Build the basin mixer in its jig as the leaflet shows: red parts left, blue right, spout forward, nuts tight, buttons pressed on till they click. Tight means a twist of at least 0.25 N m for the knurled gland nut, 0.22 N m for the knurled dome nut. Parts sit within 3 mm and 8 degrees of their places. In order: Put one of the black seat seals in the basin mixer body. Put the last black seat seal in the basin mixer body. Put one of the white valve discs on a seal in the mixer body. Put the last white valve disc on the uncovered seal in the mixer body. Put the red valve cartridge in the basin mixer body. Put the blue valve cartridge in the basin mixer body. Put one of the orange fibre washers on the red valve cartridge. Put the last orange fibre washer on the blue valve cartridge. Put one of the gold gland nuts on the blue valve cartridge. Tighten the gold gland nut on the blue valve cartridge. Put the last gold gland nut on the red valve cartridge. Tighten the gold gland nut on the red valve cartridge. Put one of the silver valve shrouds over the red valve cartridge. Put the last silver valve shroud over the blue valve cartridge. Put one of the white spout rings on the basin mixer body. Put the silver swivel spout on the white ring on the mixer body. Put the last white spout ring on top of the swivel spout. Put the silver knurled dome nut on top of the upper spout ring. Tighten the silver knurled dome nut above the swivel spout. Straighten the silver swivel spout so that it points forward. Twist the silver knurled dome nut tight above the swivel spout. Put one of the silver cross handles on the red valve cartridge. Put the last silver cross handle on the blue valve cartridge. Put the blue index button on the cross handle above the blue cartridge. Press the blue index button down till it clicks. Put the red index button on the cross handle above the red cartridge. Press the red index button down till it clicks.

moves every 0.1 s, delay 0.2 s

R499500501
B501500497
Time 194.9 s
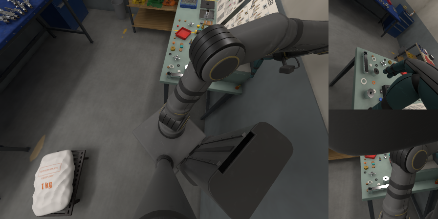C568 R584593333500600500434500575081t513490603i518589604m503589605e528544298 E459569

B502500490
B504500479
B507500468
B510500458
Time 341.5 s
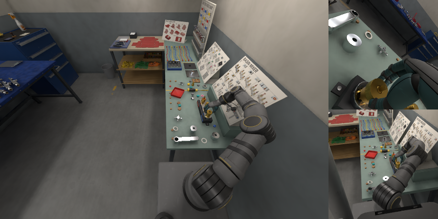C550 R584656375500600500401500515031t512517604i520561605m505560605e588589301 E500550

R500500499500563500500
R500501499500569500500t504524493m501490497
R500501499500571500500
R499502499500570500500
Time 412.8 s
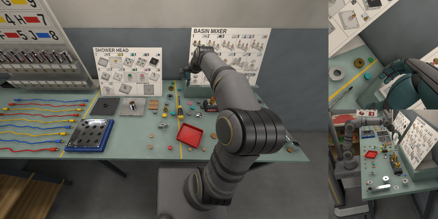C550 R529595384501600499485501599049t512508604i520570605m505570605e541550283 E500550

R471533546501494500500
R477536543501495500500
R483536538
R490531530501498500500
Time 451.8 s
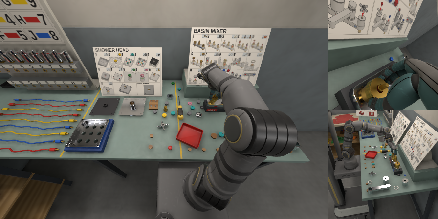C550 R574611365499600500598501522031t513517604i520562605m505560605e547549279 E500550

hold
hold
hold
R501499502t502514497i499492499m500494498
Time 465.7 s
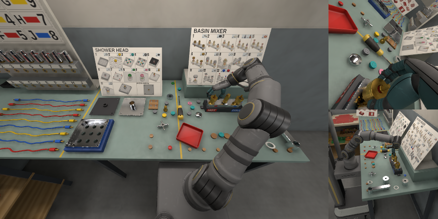C550 R574611365500600500401500513036t513515605i520564606m505563606e568562294 E500550

R501499500500545500500t502518495i499490498m500492497
R501499500500557500500t502520495i499489498m500490497
R501499500500565500500t502521495i499489498m499489497
R501499500500568500500i498488498
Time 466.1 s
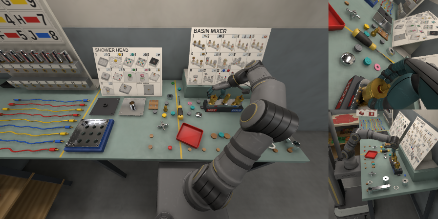C550 R574611365500600500411500546033t513517604i520562605m506563605e562554285 E500550

R501499500500568499500t502523494m499488497
R501499500500568499500m500489497
R501499500501563499500
R501500500501559500500i499488497
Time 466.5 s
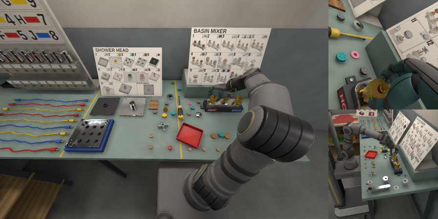C550 R574611365500600499469501595032t513517604i520562605m505562605e549547273 E500550

R501500500501554500500
R500500500500553500500
R500500500500553499500
R501499501500557499500
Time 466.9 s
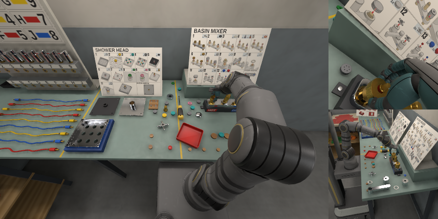C550 R574611365499600499535501594032t513518605i521562605m505562605e543546268 E500550

R501499501500562499500
R501499501500560499500
R501499501500553498500
R501499500500536498500
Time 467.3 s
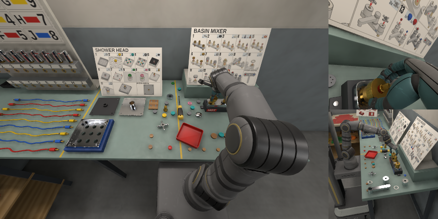C550 R574611365498600500585502553032t513518605i521562605m505562605e545547274 E500550

hold
hold
hold
R501499500500501500500
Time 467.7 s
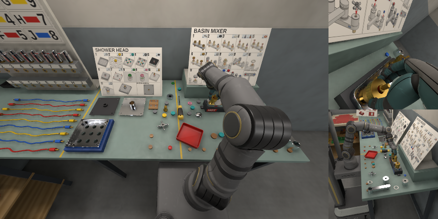C550 R574611365500600500599500517032t512517605i521561605m505562605e547549281 E500550

hold
hold
hold
R501499500500499500500t502514497i499493499m500493498
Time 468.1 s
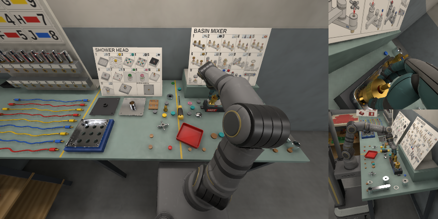C550 R574611365500600500599500515032t512517605i521561605m505562605e547549281 E500550

R501499500500496500500t500502500i500499500m500499500
R501499500500485500500t500499500i500501500m500501500
R501500501500472500500t500499500i500502500m500502500
R501500500499455500500t500499500i500502500m500502500
R501500500499443501500t499499500i500503500m500503500
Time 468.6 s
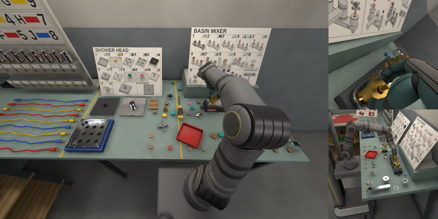C550 R574611365500600500597500524035t513515605i521563605m506563605e546548278 E500550

R501500500500440501500t499496499i500504500m500504500
R501499500501442500500i499503500m500503500
R502499501502445500500t500498500
R502498501502447500500
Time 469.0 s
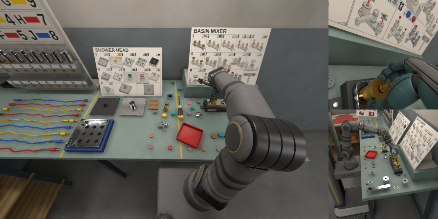C550 R573611365499600498565502576042t513512605i521566605m506567605e543546269 E500550

R502498502502447500500
R502498502501443500500
R501499502501437501500
R500499503501432501500
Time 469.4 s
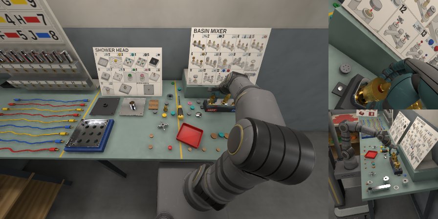C550 R574611365500600499510501600044t513511605i520567605m506567605e546547270 E500550

R500499502501430502500e544517537
R500500502501430502500
R500500501501431502500
R500500500500437502500
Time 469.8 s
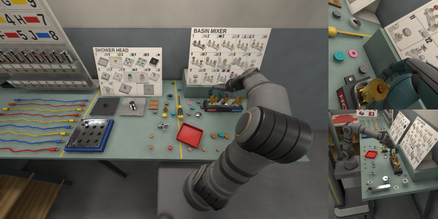C550 R574611365501600499439502579044t513511605i520567605m506567605e558551281 E500550

R500500500500447501500
R501500500500465501500
R500500500500481501500
hold
